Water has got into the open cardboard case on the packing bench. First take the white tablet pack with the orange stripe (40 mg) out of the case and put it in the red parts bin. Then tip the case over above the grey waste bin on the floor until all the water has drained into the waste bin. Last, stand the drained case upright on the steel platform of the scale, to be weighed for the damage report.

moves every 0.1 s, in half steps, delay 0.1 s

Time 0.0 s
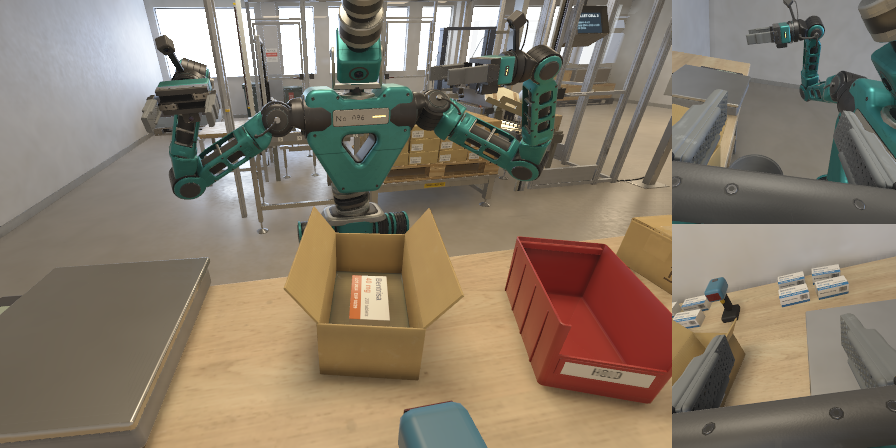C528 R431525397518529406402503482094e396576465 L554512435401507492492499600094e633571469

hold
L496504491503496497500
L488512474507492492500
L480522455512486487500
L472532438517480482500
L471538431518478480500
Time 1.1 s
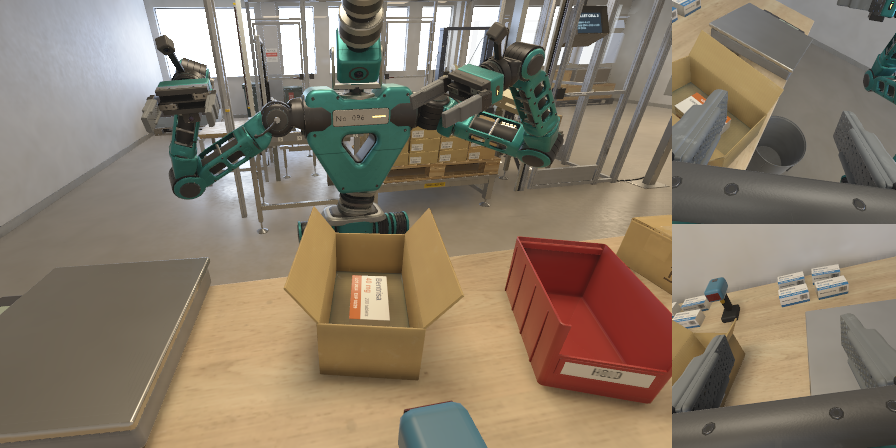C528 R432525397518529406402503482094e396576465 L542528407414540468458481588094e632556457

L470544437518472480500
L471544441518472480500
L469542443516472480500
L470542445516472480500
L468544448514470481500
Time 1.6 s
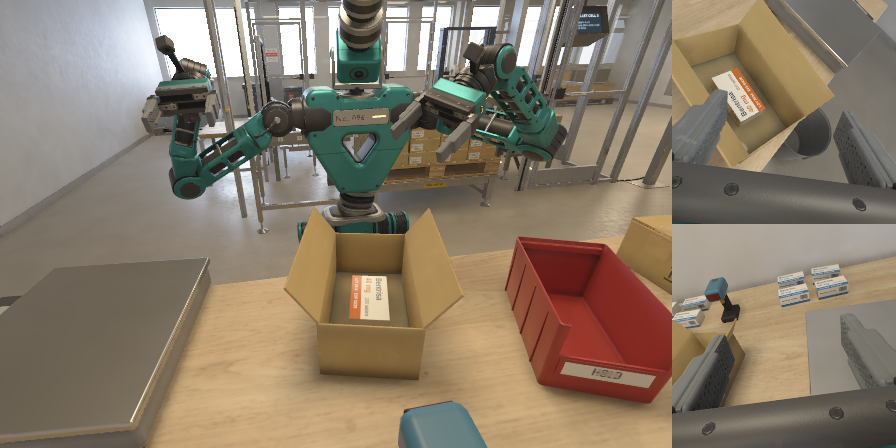C528 R432525397518529406402503482094e396576465 L534539392432559457435478573094e625550447

L469544451514470481500
L469544453515470483500
L468544458513470483500
L469544460512468481500
L470544464510468481500
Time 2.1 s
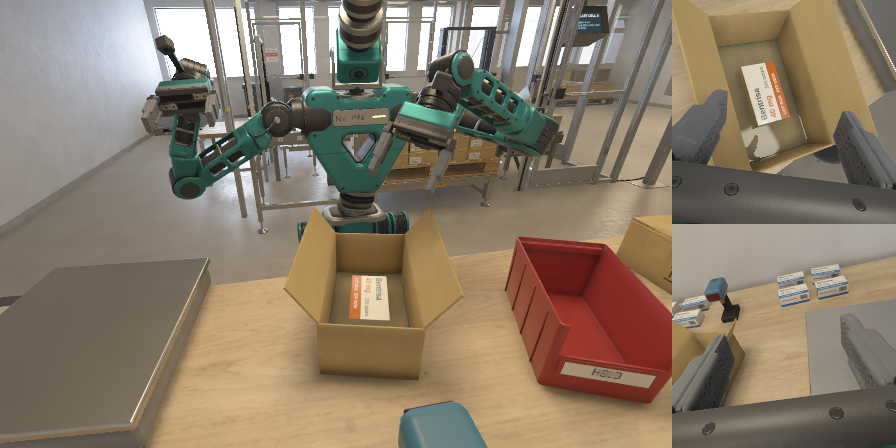C528 R432525397518529406402503482094e396576465 L525552378460577450412484545094e607542433

L469544468510468481500
L471544469508468482500
L472542475507470484500
L475538481507472486500
L481530486506478489500
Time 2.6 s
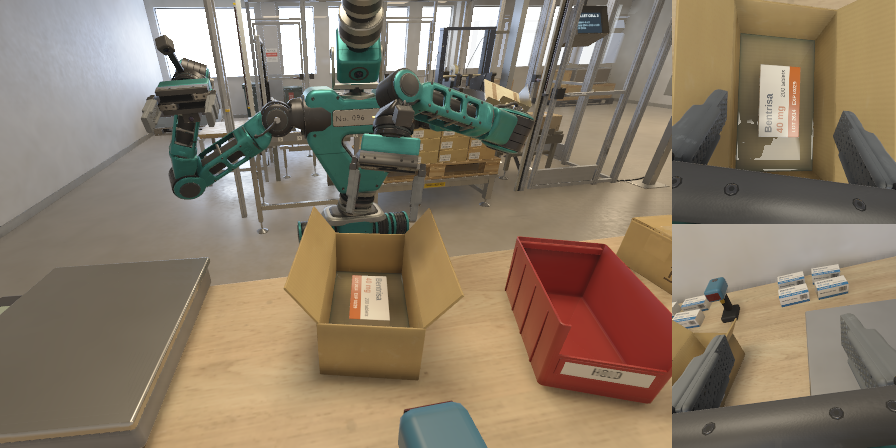C528 R432525397518529406402503482094e396576465 L517563371486585449402495520094e592539427

L488520490502486491500
L495510495501494496500
hold
hold
L498502500
L497520497
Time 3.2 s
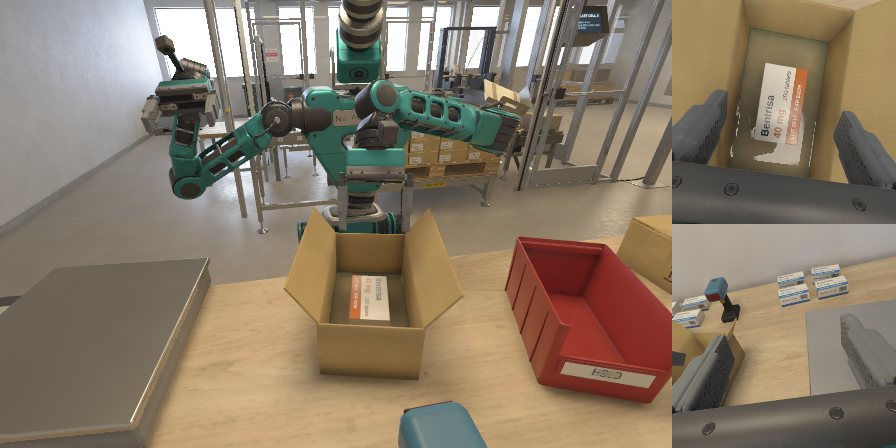C528 R432525397518529406402503482094e396576465 L515567369495587450401500511094e583538425

L496542493500498500495
L496568489
L495586487
L497584484
L497572486
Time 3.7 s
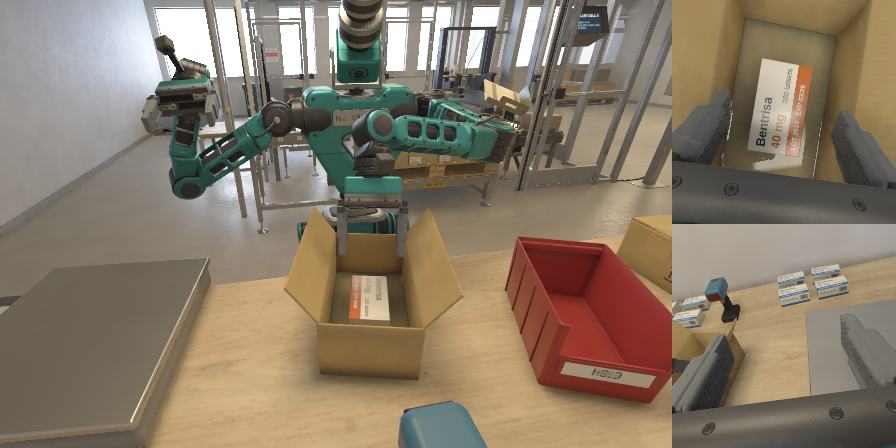C528 R432525397518529406402503482094e396576465 L514583367496587450400500510089e582547425

L498552490
L499532494
L500514498
hold
hold
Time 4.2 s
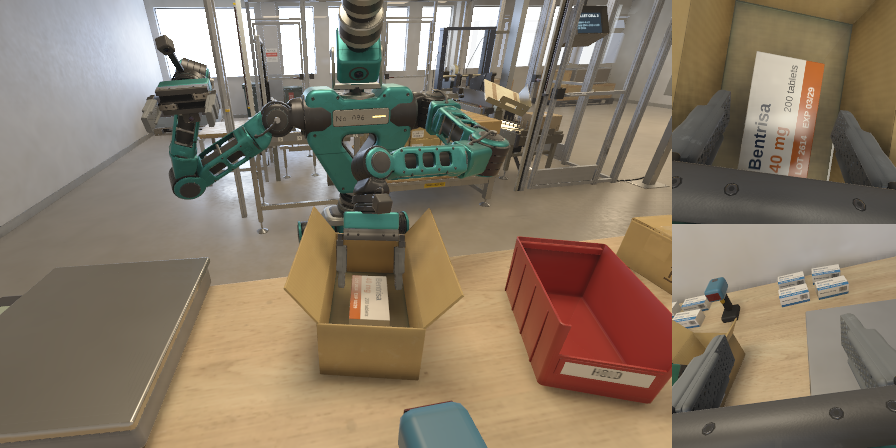C528 R432525397518529406402503482094e396576465 L514593365495587450400500510089e581551426

L499518496
L500536492
L500546492
L498546492500500500494
L498536492
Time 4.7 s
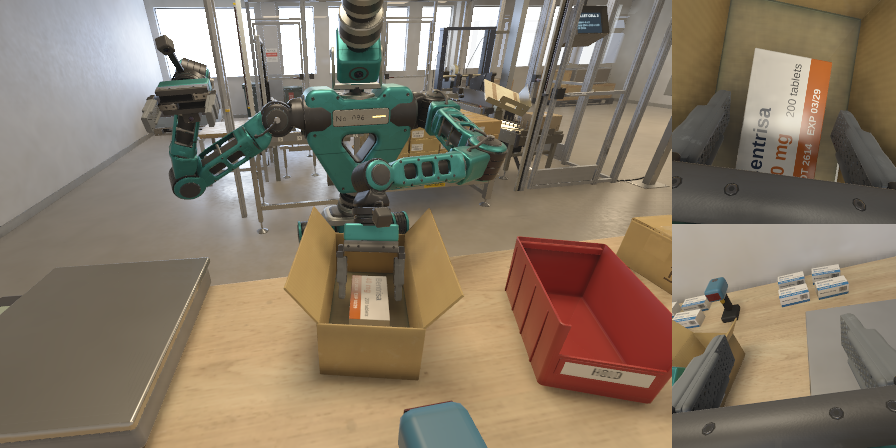C528 R432525396518529406402503482094e396576465 L514600363496587450400500510089e581554426

L501526494
L502512498500500500494
L500504500
L500500500500500500494
hold
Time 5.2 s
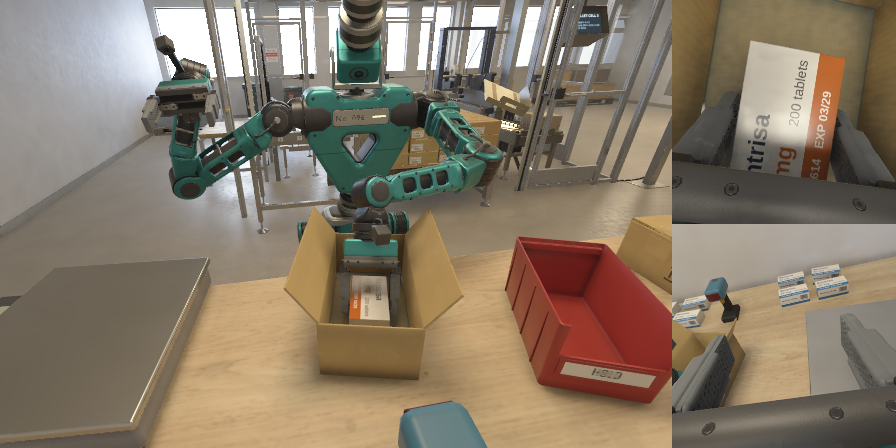C528 R432525397518529406402503482094e396576465 L513606362495587450400500510073e579557427

L500500500500500500494
hold
L500500500500500500494
hold
hold
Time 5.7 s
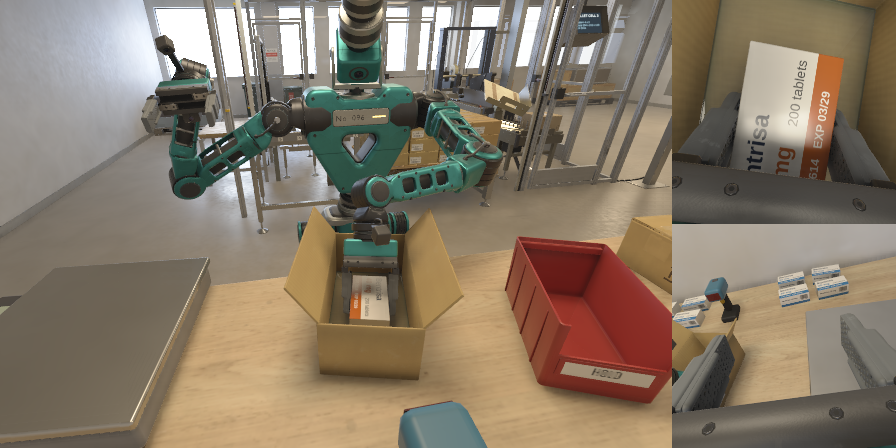C528 R432525397518529406402503482094e396576465 L513606362496587450400501510071e579557427

L500480502
L499456506
L500428508
L502408510
L502398510
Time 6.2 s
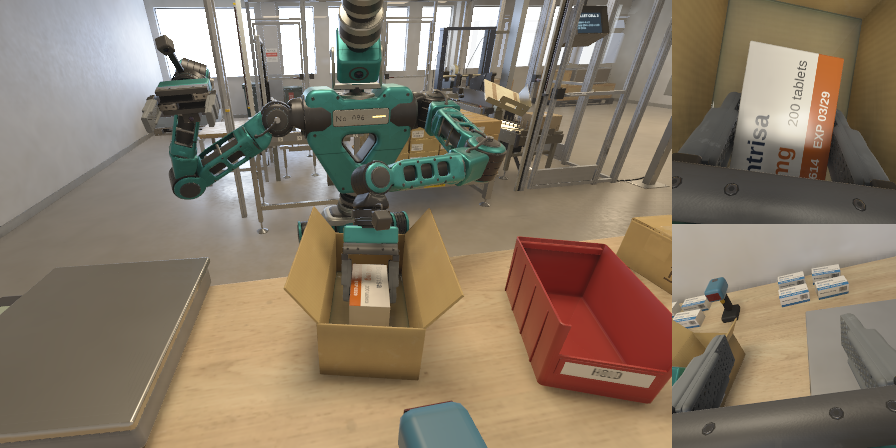C528 R432525396518529406402503482094e396576465 L513594364495587450400500510071e581550425

L501398512
L503398512
L512402510
L539418502500502500500
L568438492
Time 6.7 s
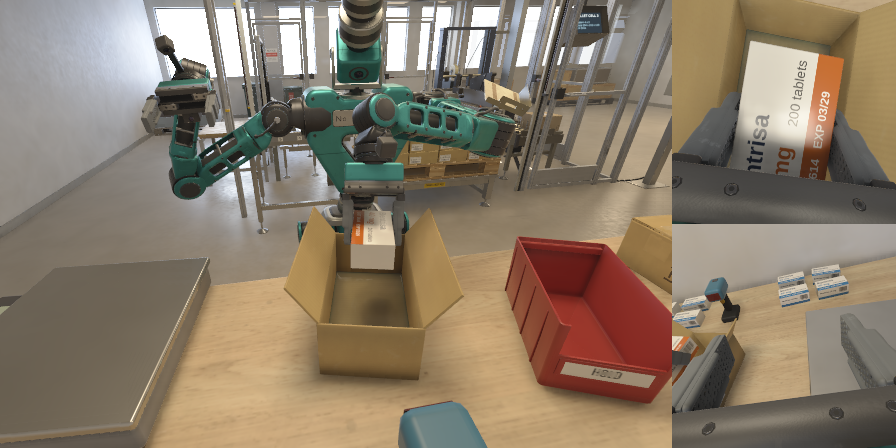C528 R431525397518529406402503482094e396576465 L516567366495587450401500510071e584537425

L587458485500504500500
L594474482500506500500
L598480481500504500500
L598480481500504500500
L598482481500504500500
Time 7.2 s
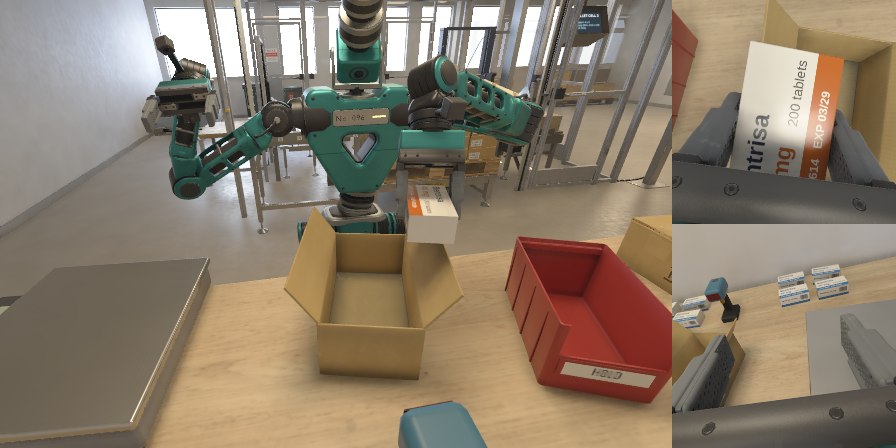C528 R432525396518529406402503482094e396576465 L538558362493587450401500514071e598535429

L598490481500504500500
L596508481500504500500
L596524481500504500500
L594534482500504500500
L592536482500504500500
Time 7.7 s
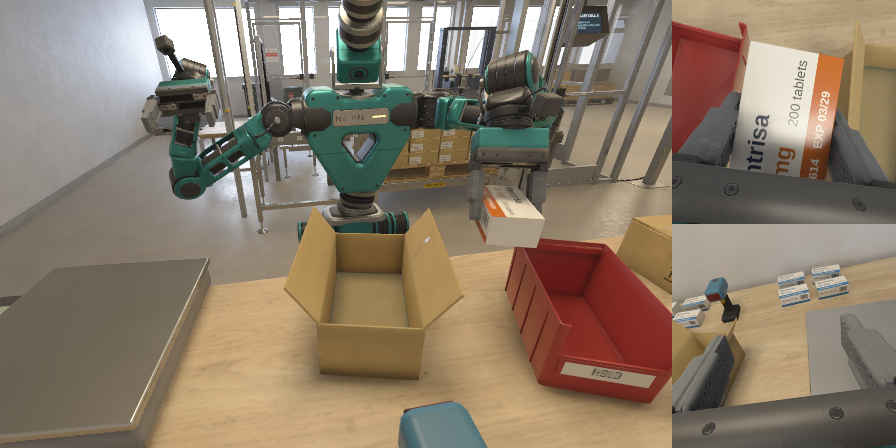C528 R432525396518529406402503482094e396576465 L567559356491587451402500518071e616539438

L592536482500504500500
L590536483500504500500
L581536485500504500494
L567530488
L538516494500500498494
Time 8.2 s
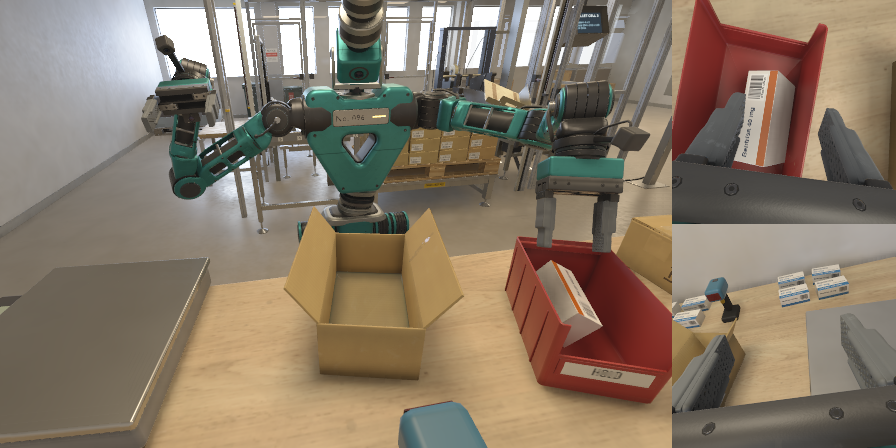C528 R432525397518529406402503482094e396576465 L591569351489587451403500522061e623543444

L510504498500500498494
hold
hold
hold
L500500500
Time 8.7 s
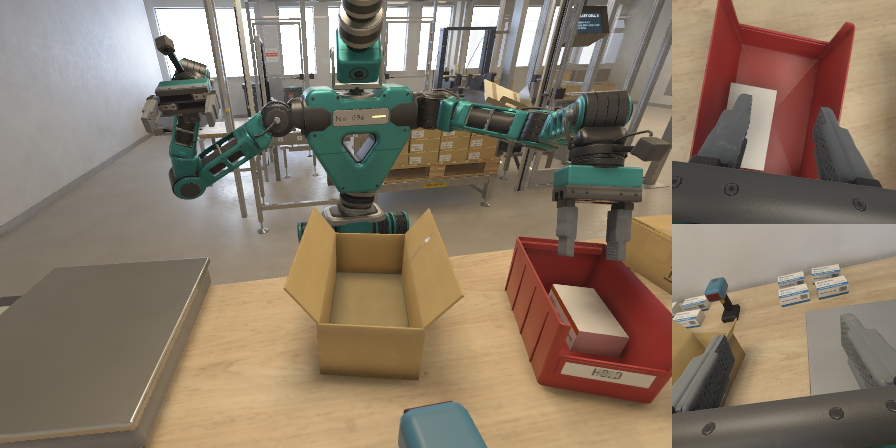C528 R432525397518529406402503482094e396576465 L594570351489587451403500522055e623544444

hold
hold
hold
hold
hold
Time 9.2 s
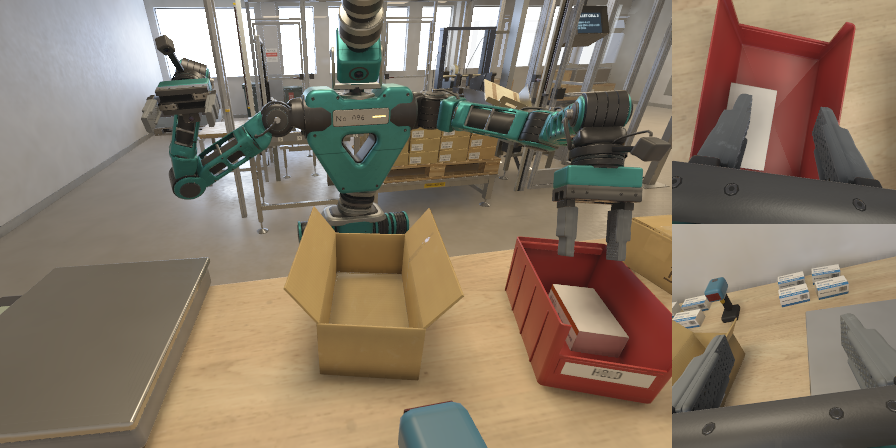C528 R432525397518529406402503482094e396576465 L594570351489587451403501522055e623544444

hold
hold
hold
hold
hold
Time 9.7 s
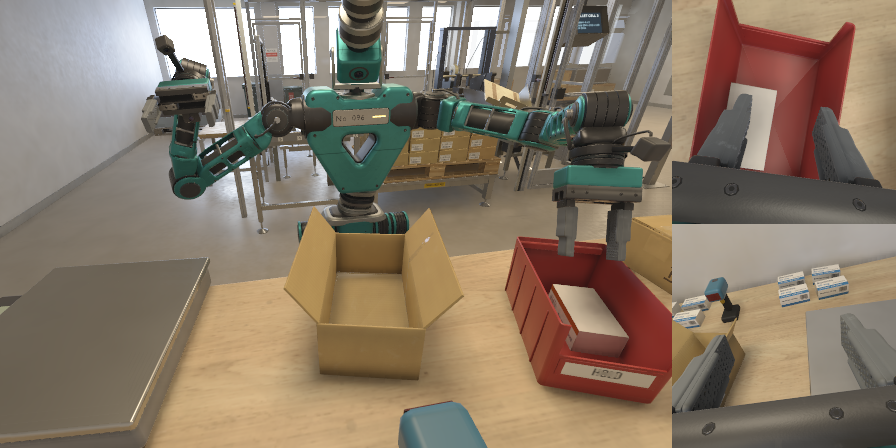C528 R432525397518529406402503482094e396576465 L594570351489587451403501522055e623544444

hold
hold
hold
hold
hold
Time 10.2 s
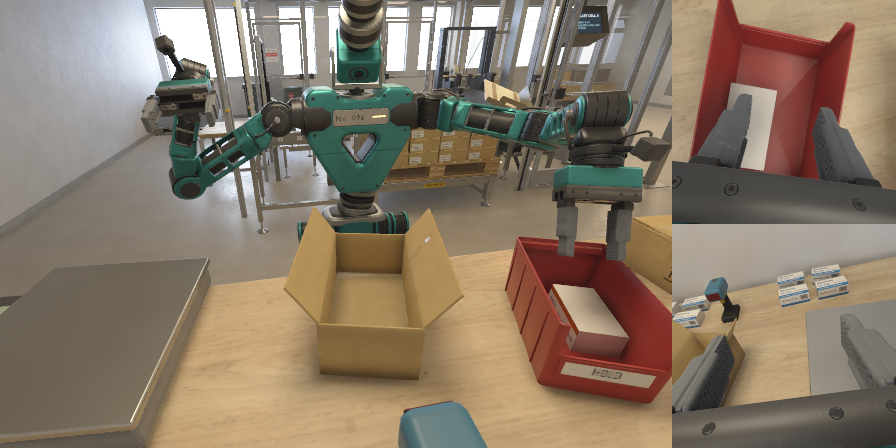C528 R432525397518529406402503482094e396576465 L594570351489587451403501522055e623544444

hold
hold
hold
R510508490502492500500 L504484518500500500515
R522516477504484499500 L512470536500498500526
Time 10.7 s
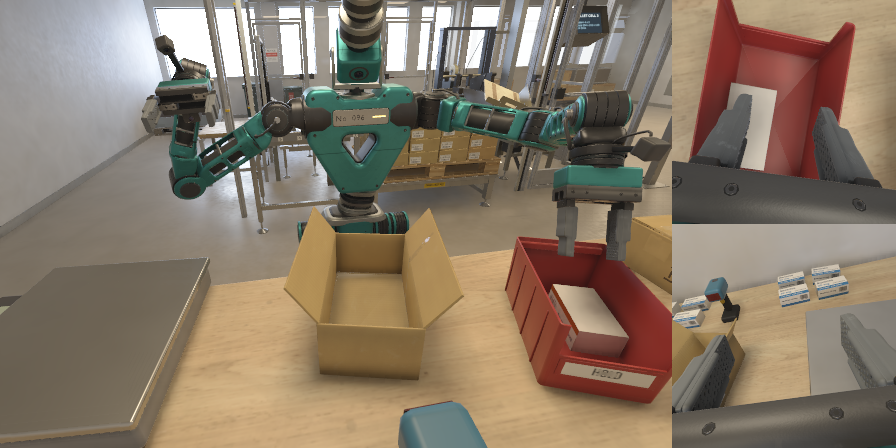C528 R432525396519529406402503481094e396577465 L594570351489587451403501522055e624543445

R534526466508476500500 L531472559500490500500
R544534460510470500497 L549484577500482500531
R557538459508466500500 L562494589500476502500
R566542463509466502500 L564500588502474502518
R573544470509466504500 L560502581502476500500
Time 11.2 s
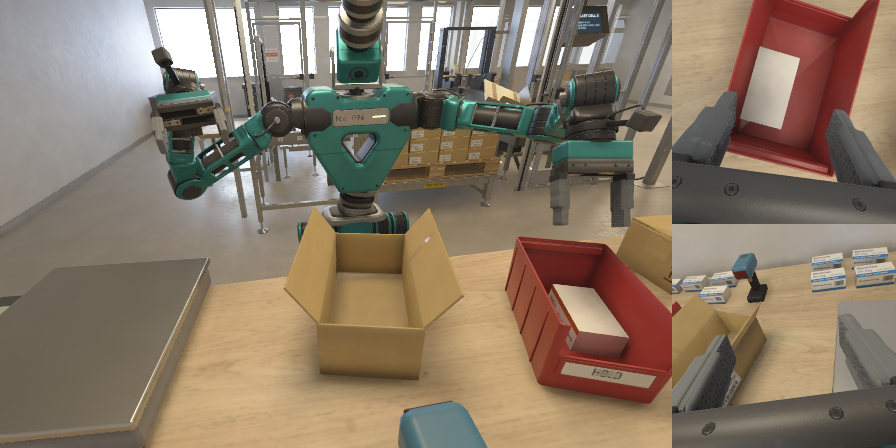C528 R444534386542536417410506457091e396576463 L606564370496586450400500508088e638543463

R579546477509466504497 L552502571502478500500
R583544486508466507500 L538502553502484500500
R583544494506464509500 L524502534502490500500
R583542505506466511500 L512502516
R583540513507468513497
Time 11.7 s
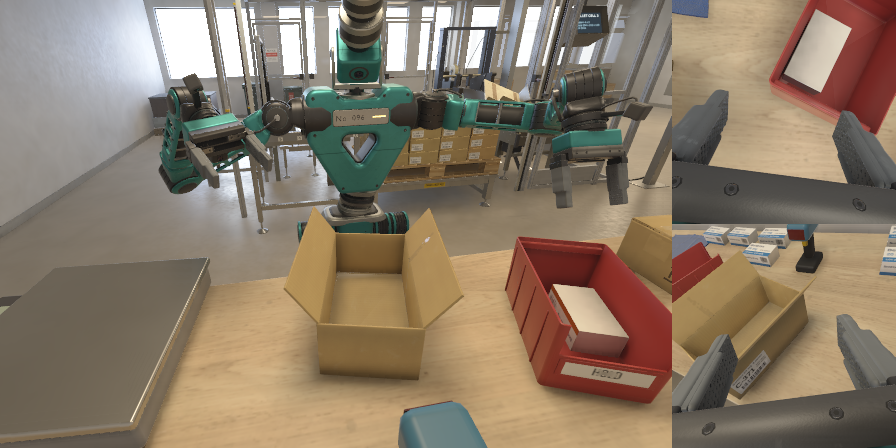C528 R463545381562545436426505433088e394570459 L617565385504587450400501493092e643543475

R580536520507468515500e512482452
R577532524508468517500e528500441
R575530527506468519500
R573528525506470519500
R569526526507472521500 L502500500
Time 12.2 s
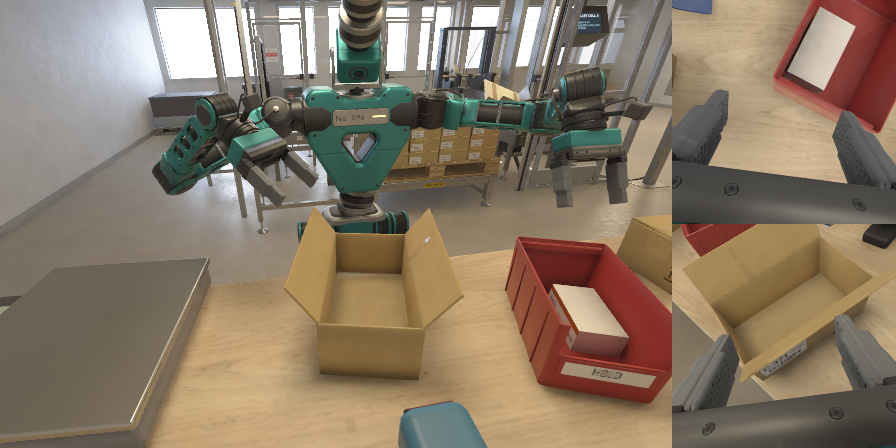C528 R487556387570560462451501413085e402567441 L617565385505587451400501492092e643542475

R567526526507474523500
R562528523507476525500
R560530522507476525500
R556532523505476525500
R552534522506478527500
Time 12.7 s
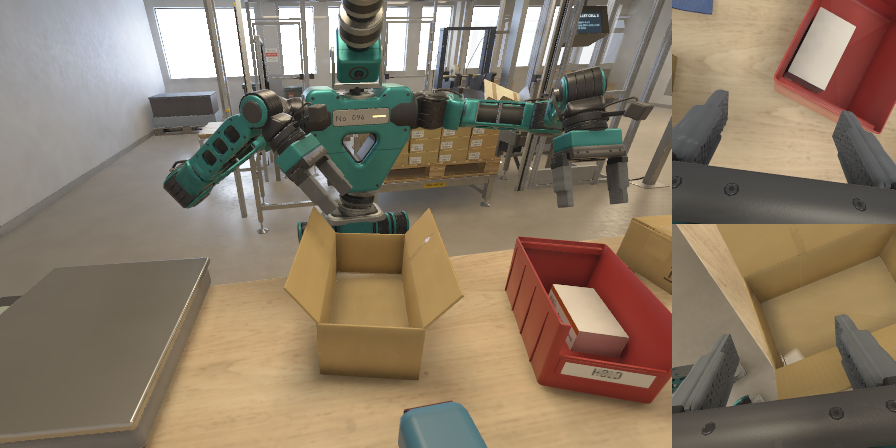C528 R505564394561578483474499403085e419566424 L617565385505587451400501492092e643542475

R545534519505480525500
R538530516505484522500
R527522513503490516500
R516514509502492510500
R507506503
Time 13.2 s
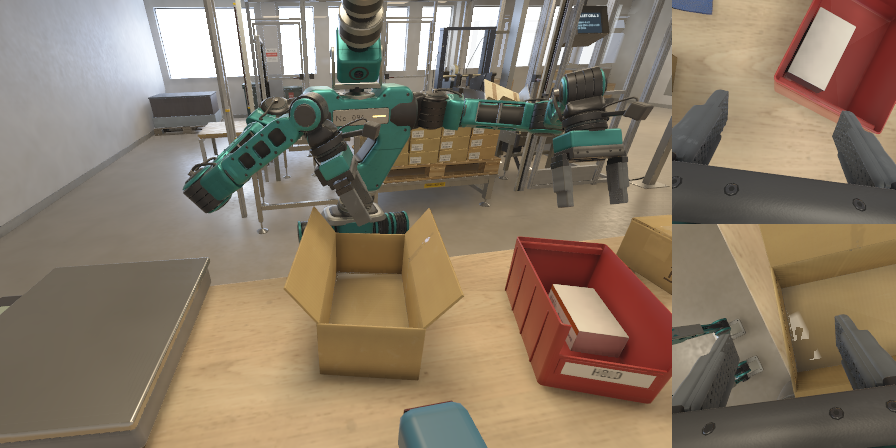C528 R515572398546588494488499401085e430564416 L617565385505587451400501492092e643542475

hold
hold
hold
R502518500500500500485
R506538499500500500460
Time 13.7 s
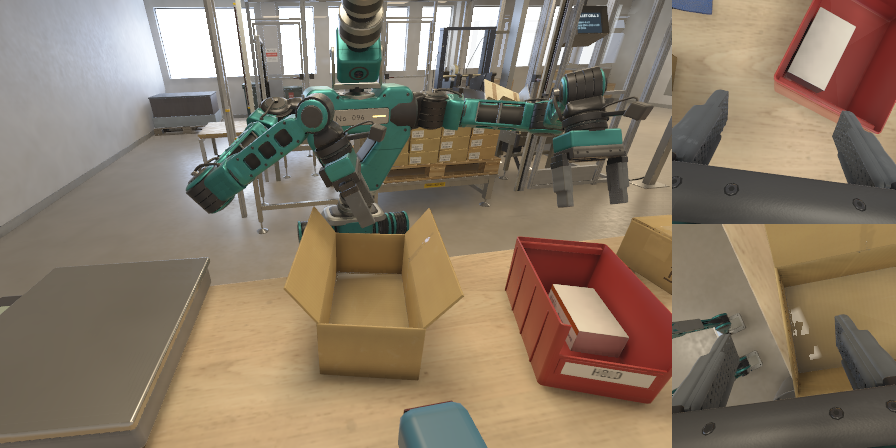C528 R516572398545589495490500400085e432564416 L617565385505587451400501492092e643542475

R508554498
R508562498500500500460
R506558499
R504550499
R504544499
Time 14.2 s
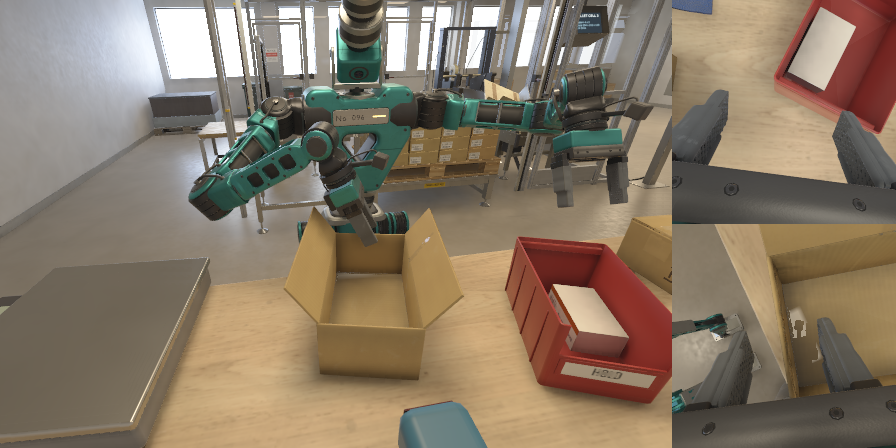C528 R518586398545589496491500400053e430571419 L617565385505587451400501492092e643542475

R504540499500500500460
R502534500500502500460
R502524500
R500514502
hold
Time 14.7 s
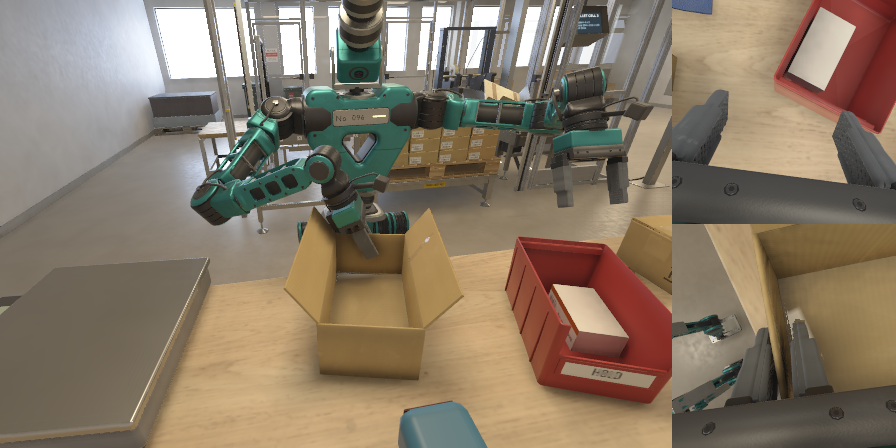C528 R518597398545589495490500401009e429575422 L617565385505587451400501492092e643542475

hold
R500484500
R500464500
R495442507
R489430515
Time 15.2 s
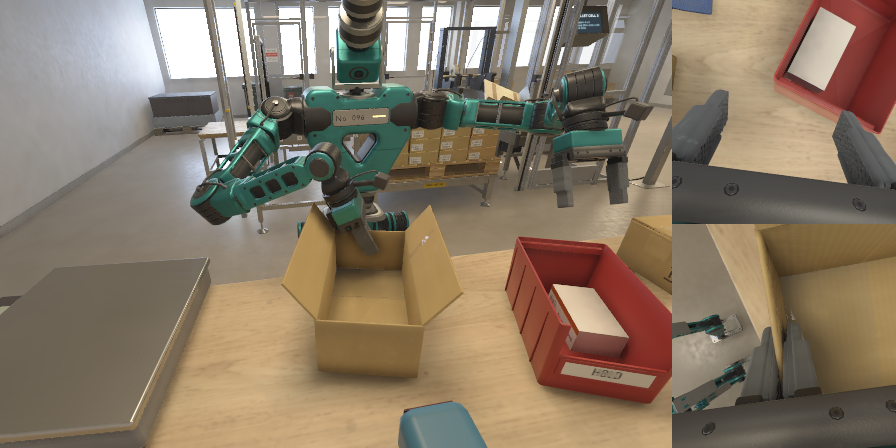C528 R518592398545589496489501401007e430572420 L617565385505587451400501492092e643542475

R483422518e501472485
R473426518498502500500
R446458507498514500500
R417490493498526498500
R400494493498532498500
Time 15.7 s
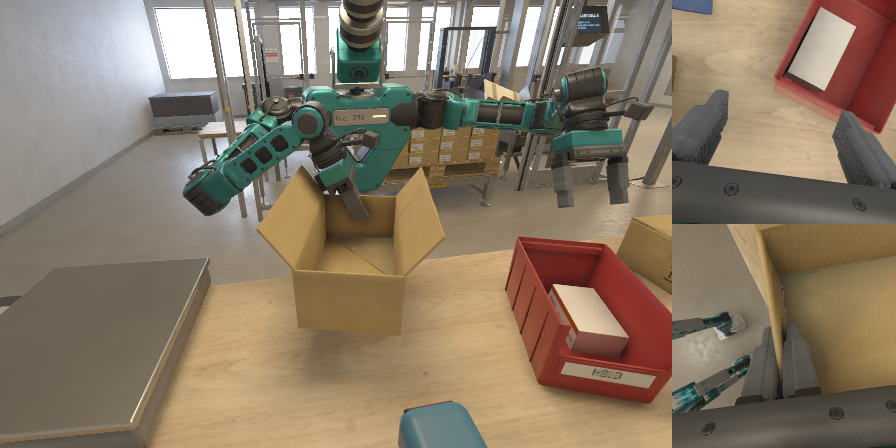C528 R508576401544589492482500402007e421567422 L617565385504587451400501493092e643542475

R399482497500532502500 L498500500
R406466508500532502500
R410456517500534502500
R415448524502534500500
R425444531503534497500
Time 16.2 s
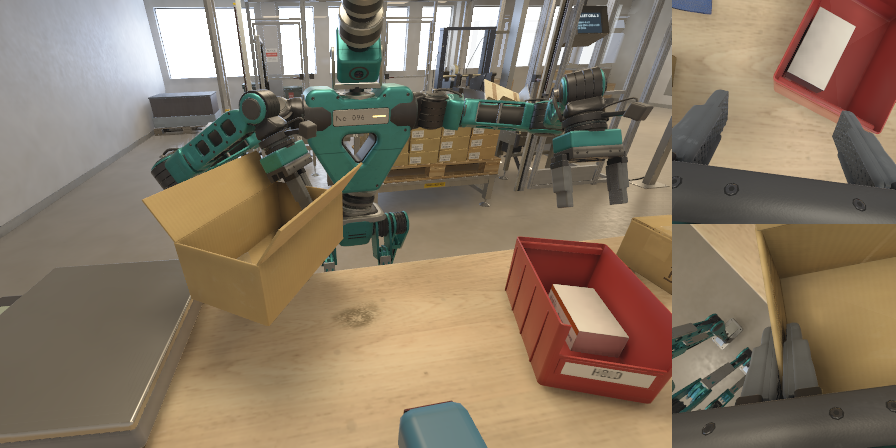C528 R484570403540589480454501411007e404560435 L617565385504587451400501493092e643542475

R432440535503534497500
R435438541503534497500
R440434544505534495500
R445434549505532495500
R452440551505530495500e467422603
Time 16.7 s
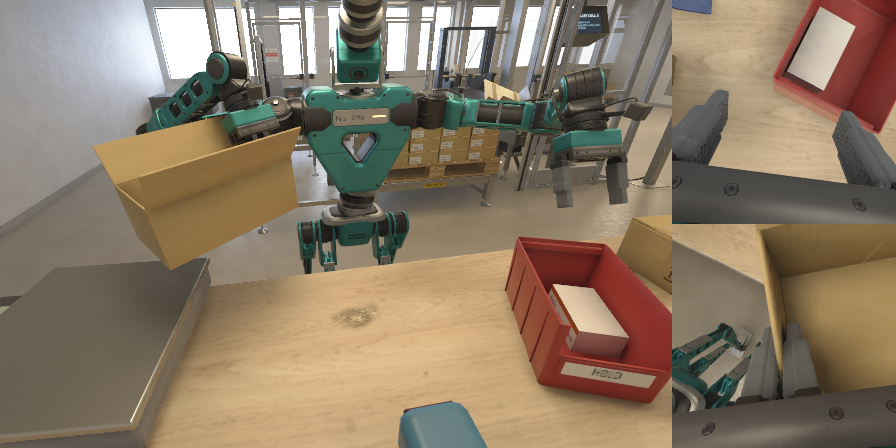C528 R466553413536589472428508431007e389545454 L617565385504587451400501493092e643542475

R460448550507528494500e476412626
R467458544507524492500e490432617
R475468536503520493500
R483478524502514498500
R489486517502508500500
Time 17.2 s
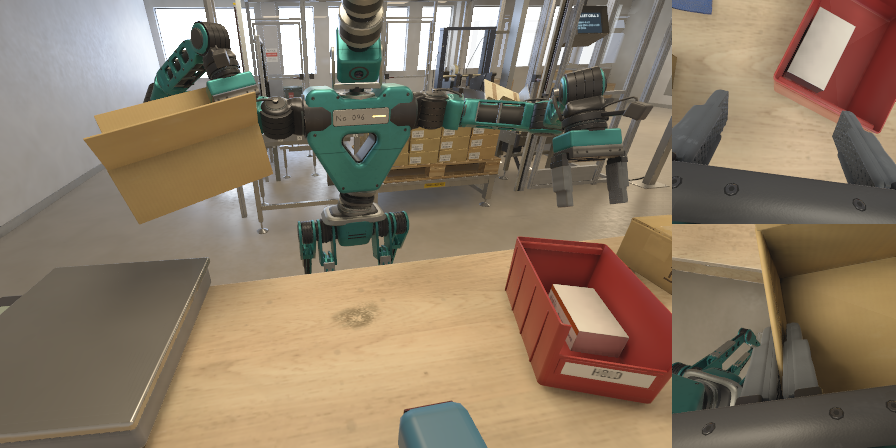C528 R456540426535588468414517452007e385527483 L617565385504587451400501493092e643542475

R493492508
hold
hold
hold
R494500510500506500500
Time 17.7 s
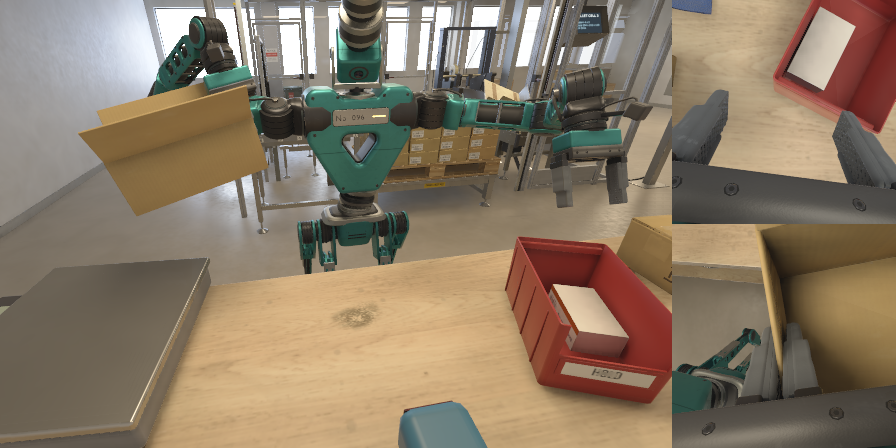C528 R454538428535588468413518455007e385526486 L617565385505587451400501493092e643542475

R486498519503510493500
R478494531505514487500
R474494538507518484500
R471502537508520480500
R470510533509518476500
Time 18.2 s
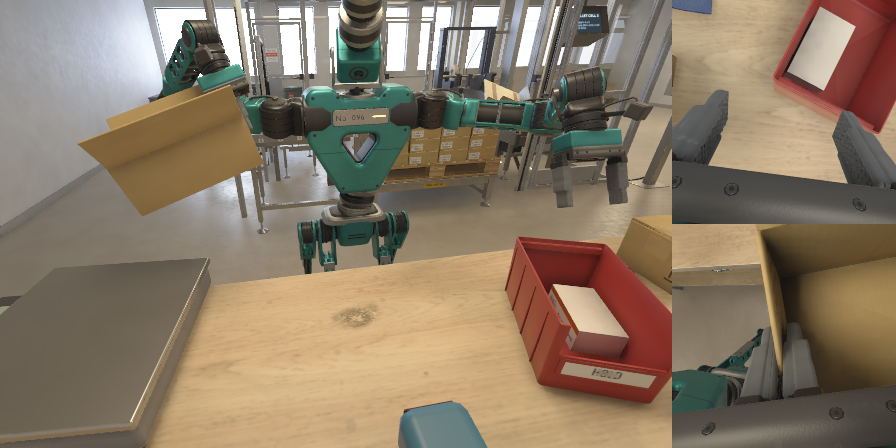C528 R449538435542585468411532468007e389528507 L617565385504587451400501493092e643542475

R471518527508514472500
R474524522508512472500
R476532511508510472500
R478538503508510470500
R479542496508508470500
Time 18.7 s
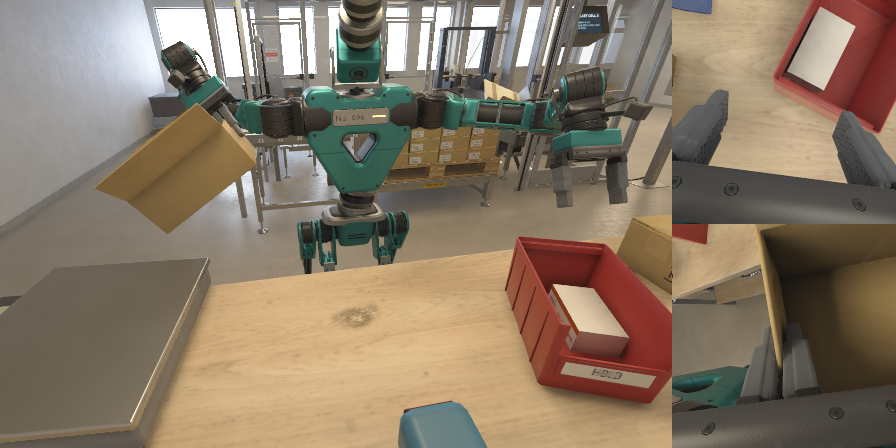C528 R443544441560573468420557480007e395537522 L617565385504587451400501493092e643542475

R480546494508506472500
R481556488508506472500
R482566481508508472500
R481568479508508472500e502526498
R482566483507508474500e501530494
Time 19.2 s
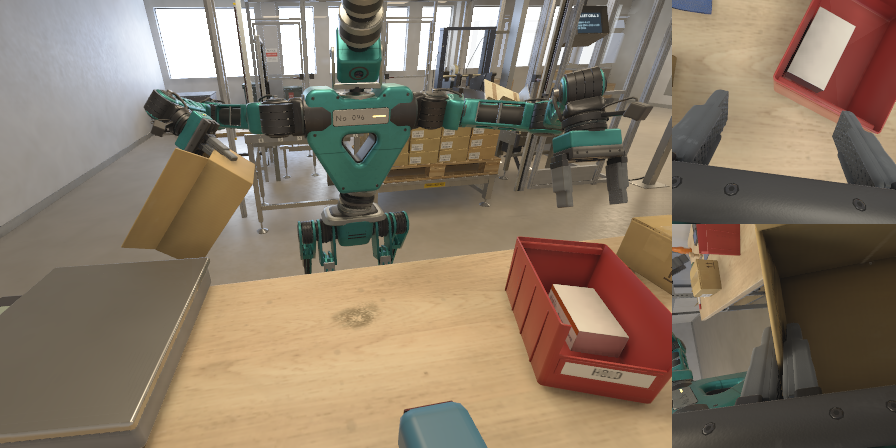C528 R437560437580551468444582491007e399546527 L617565385504587451400501493092e643542475

R484564485503508477500
R486560485503510477500
R484556483503510477500
R480556484501510477500
R476554485501510475500e495524487
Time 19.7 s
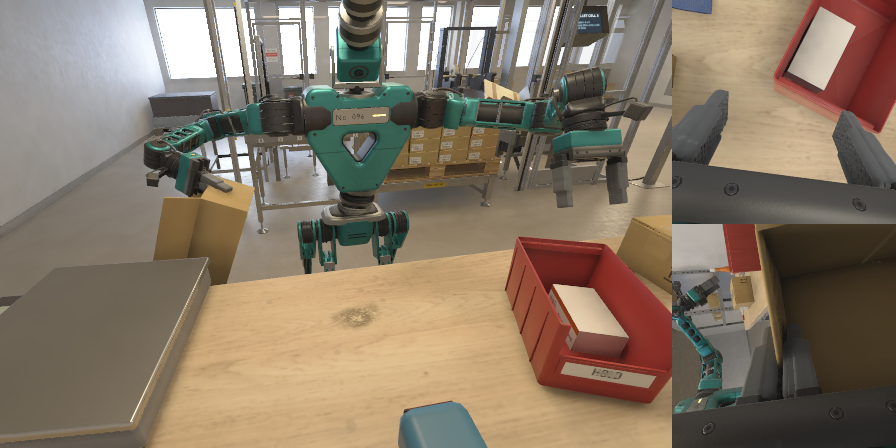C528 R433576433587533463463593496007e399552526 L617565385505587451400501492092e643542475

R472550486501512477500
R470546484499512478500
R468544484499512478500
R462538484499514478500
R456532485499514478500
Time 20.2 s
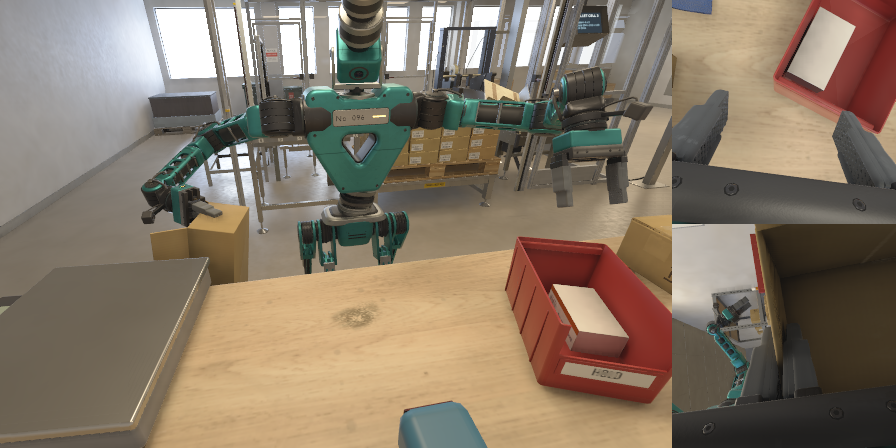C528 R426589429588511453486599498007e399561521 L617565385505587451400501493092e643542475

R454530485499512478500
R454526485499512476500
R451516490499514476500e506536480
R444508498499514476500e509534486
R443502500499512476500
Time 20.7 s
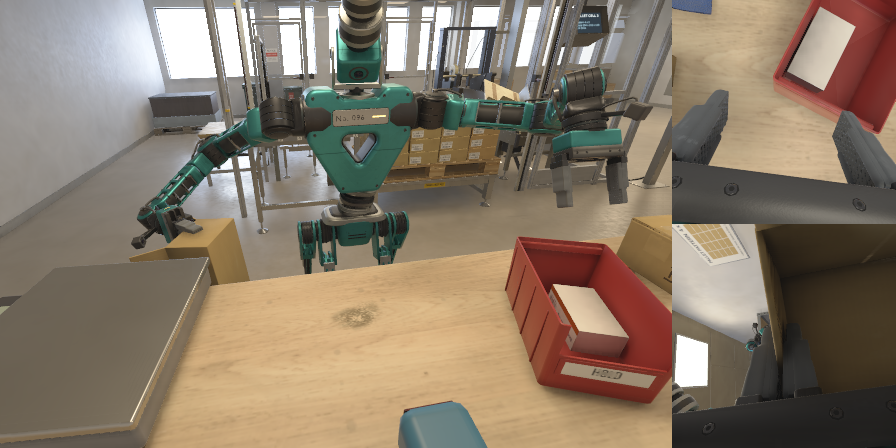C528 R413597425581490443510599497007e399571515 L617565385505587451400501493092e643542475

R441498502499512476500
R440494505498512474500
R438490507500512471500
R436488508500514469500
R434486508501514467500
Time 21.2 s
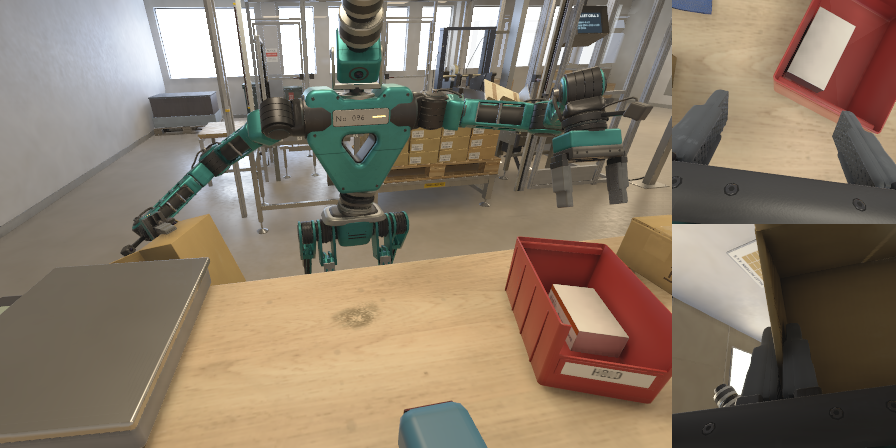C528 R394596426568469433536593493007e401577510 L617565385505587451400501492092e643543475

R441486509501514469500
R448486507502512471500
R456488505502510473500
R464492504502506479500
R474494502501504485500
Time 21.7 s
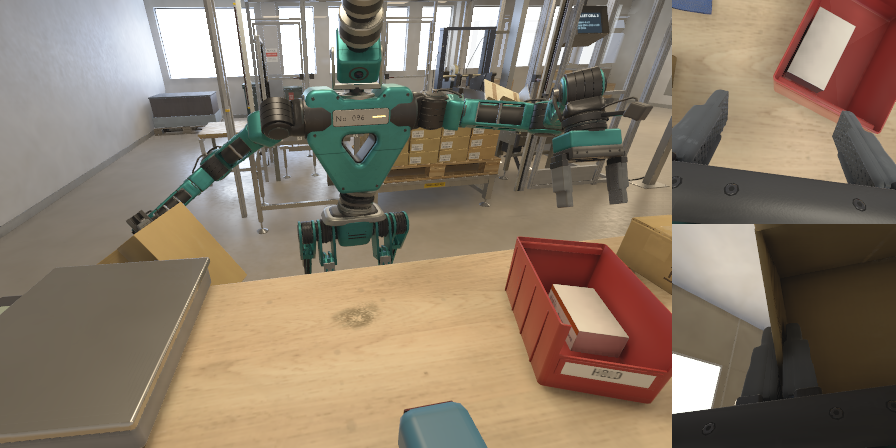C528 R380593429551455426557581490007e402580509 L617565385505587451400501492092e643543475

R484496499502504489500
hold
hold
R500498500500500498500
hold
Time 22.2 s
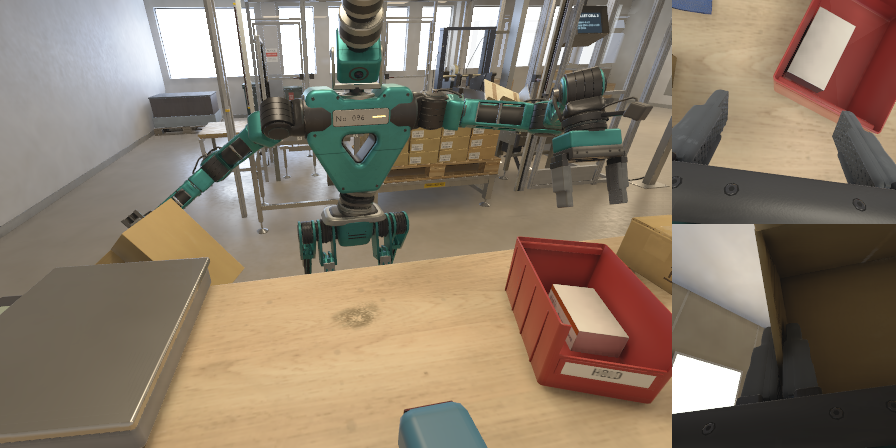C528 R376592429545452424563577489007e402580508 L617565385505587451400501492092e643543475

R500498500500500498500
hold
hold
hold
hold
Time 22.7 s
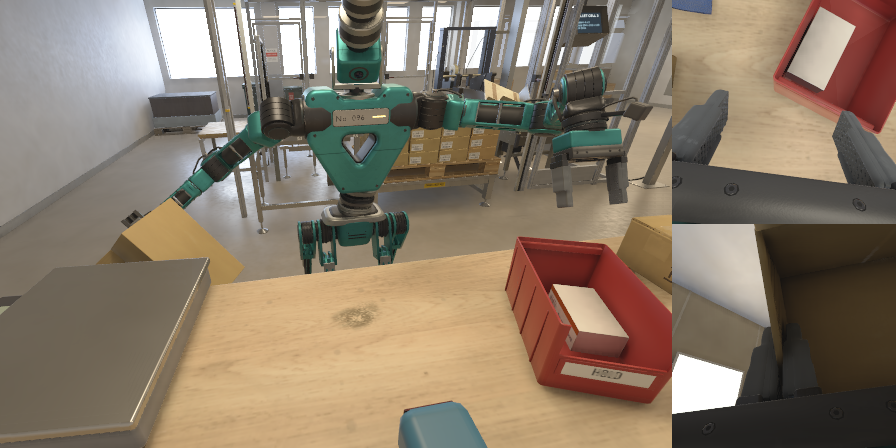C528 R376592429544452424564576489007e402580509 L617565385505587451400501492092e643543475

hold
hold
hold
hold
hold
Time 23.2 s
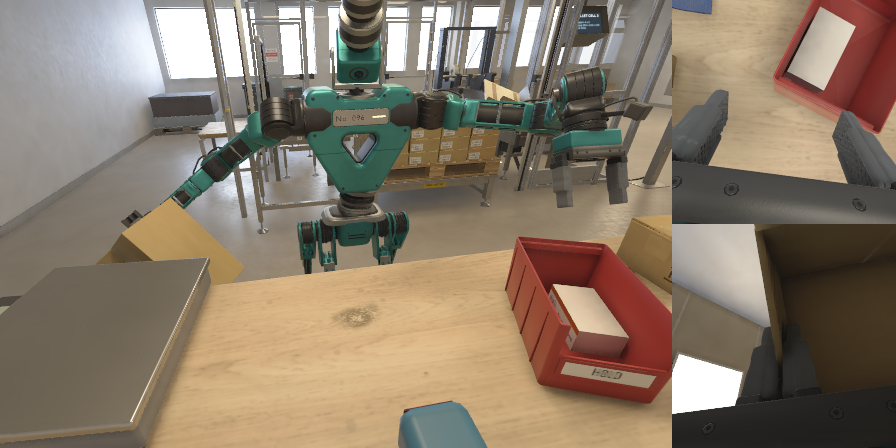C528 R376592429544452424564576489007e402580509 L617565385505587451400501492092e643543475

hold
hold
hold
hold
hold
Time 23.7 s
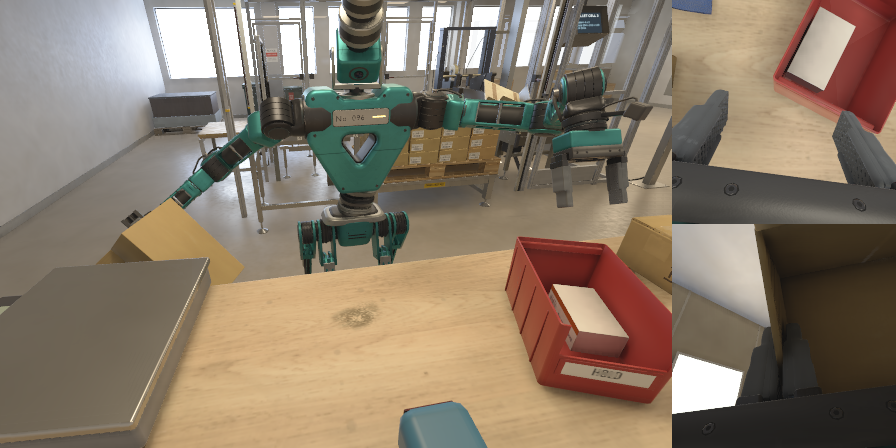C528 R376592429544452424564576489007e402580509 L617565385505587451400501492092e643543475

hold
hold
hold
R514494499499496504500
R528486498497492513500
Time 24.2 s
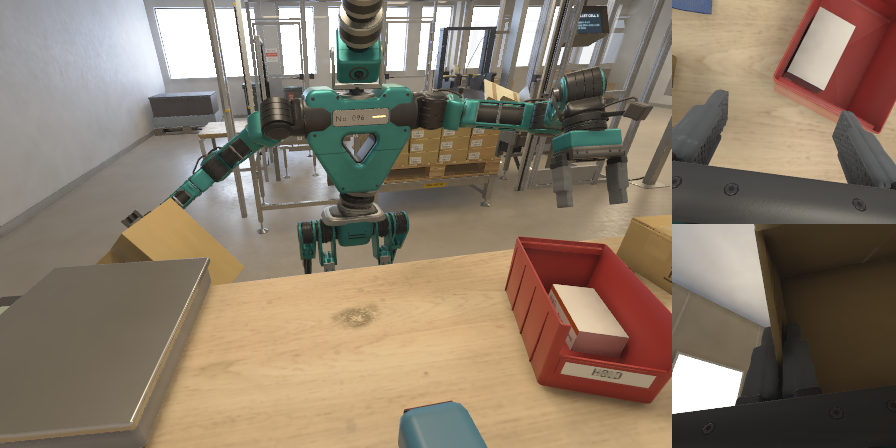C528 R376592429544452424564576489007e402580509 L617565385505587451400501492092e643543475

R542478495494488522500
R552474493493484526500
R556470492494482528500
R556468492494482530500
R553466491497484531500
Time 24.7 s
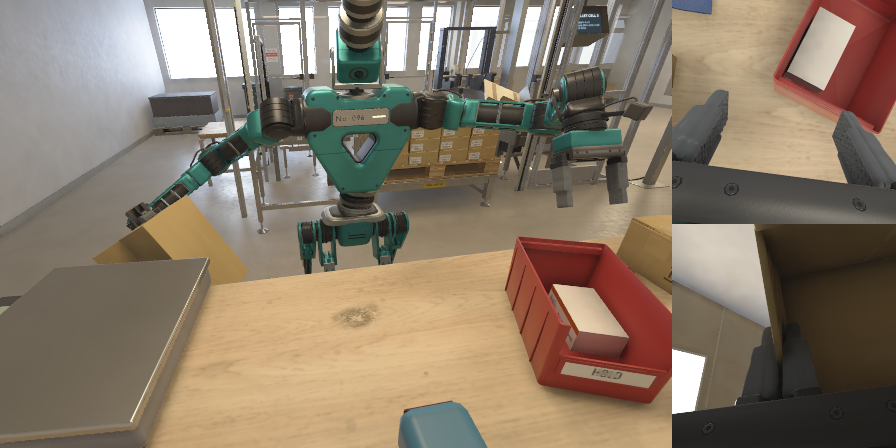C528 R389585427565462434545589493007e399573512 L617565385505587451400501492092e643543475

R551464489499484531500
R545462490501486533500
R538462494503488532500
R528464496505490532500e490460510
R520466496505492532500e492460510
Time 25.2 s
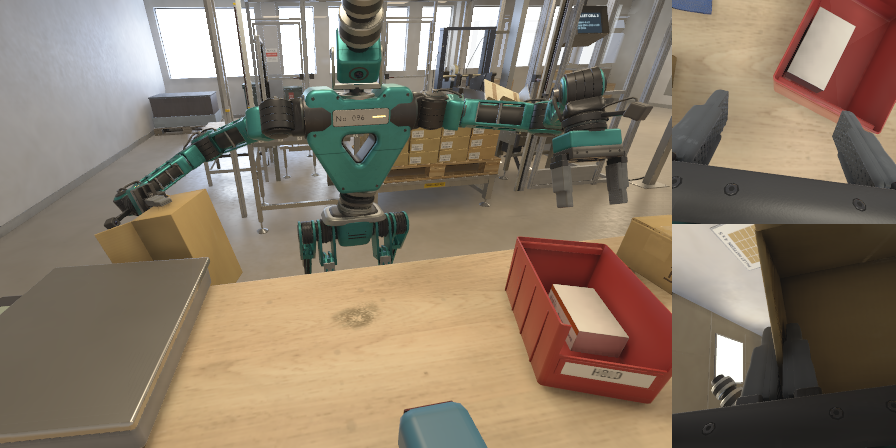C528 R402575425582486444516599498007e395561515 L617565385505587451400501492092e643543475

R509466496505496534500e494462510
R503468495503496534500
R499470494503498534500
R496470493503500534500
R492470491503500534500
